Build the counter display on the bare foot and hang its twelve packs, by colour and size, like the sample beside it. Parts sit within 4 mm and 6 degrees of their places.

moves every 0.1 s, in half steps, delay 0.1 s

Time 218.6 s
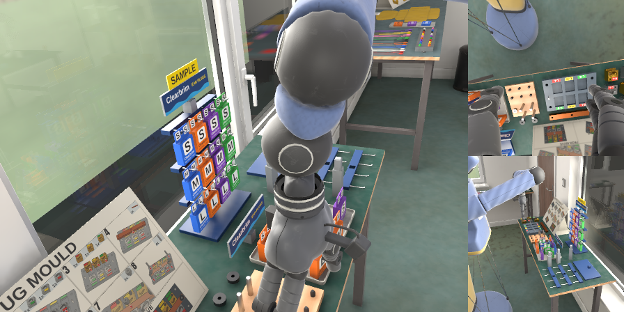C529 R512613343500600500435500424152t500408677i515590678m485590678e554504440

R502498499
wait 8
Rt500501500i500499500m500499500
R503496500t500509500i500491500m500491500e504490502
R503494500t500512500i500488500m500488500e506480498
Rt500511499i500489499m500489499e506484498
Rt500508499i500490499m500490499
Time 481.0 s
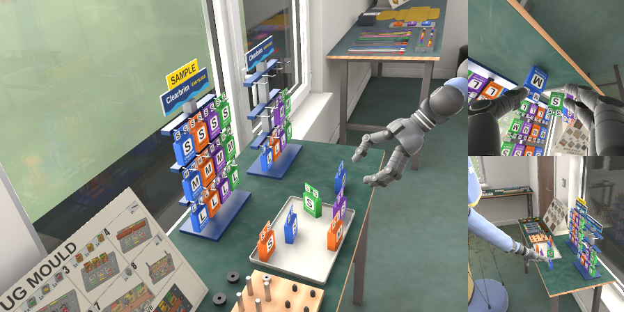C529 R578649475426567505514523404067t500454676i515544678m485544678e710506488

R499534496493538542500
R494534499493538542500
R492534499492538543500
R489536498492540543500
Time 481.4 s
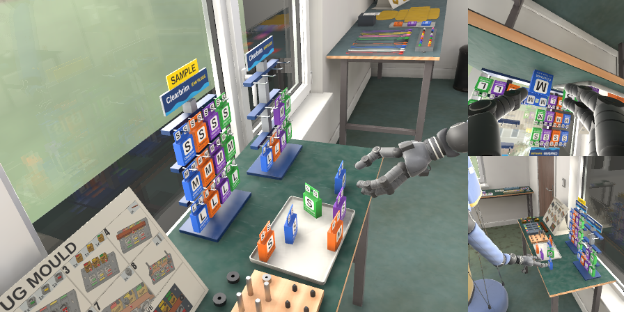C529 R577656476413544523482515403067t500454676i515544678m485544678e705524485

R488532497494538539500
R490528497496534535500
R495518496498522524500
R498508494500510510500
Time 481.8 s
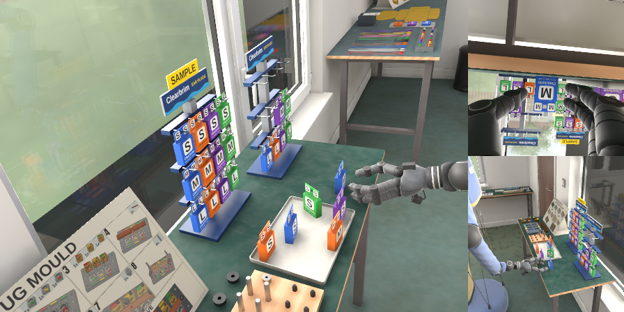C529 R575662477412523543457501410067t500454676i515544678m485544678e697549476

hold
hold
hold
hold
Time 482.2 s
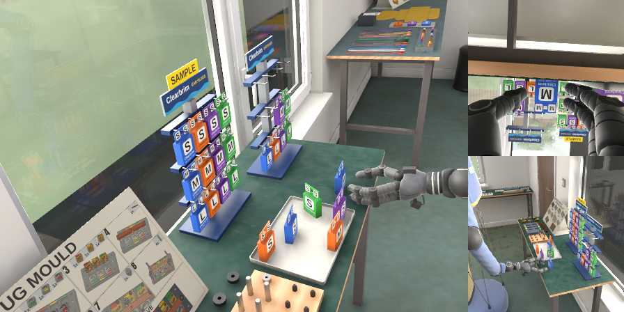C529 R575662477413521545454500411067t500454676i515544678m485544678e695554474

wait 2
R481496508500496500500e484494509
R461496518500494500500
R455496520
R463498514500498500500
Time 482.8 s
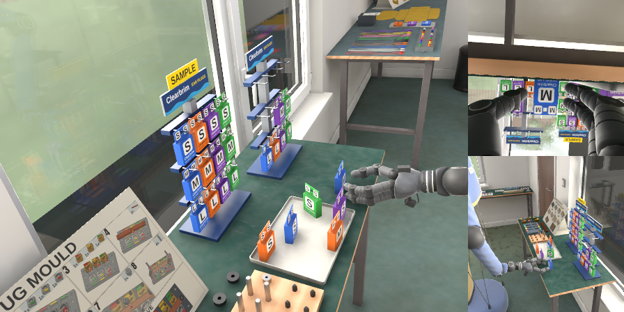C529 R571662479412520543456500410067t500454676i515544678m485544678e692553475

R480496507
hold
hold
Rt500504500i500496500m500496500
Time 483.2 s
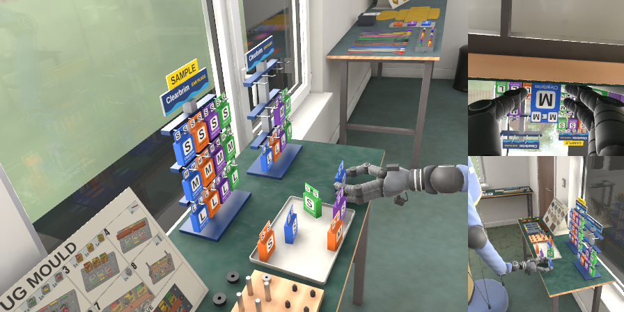C529 R566662481412520542457500410067t500454676i515544678m485544678e690554475

Ri500495500m500495500
Rt500505500i500495500
R499496498t500504500i500495500m500495500
Rt500504500i500495500m500495500
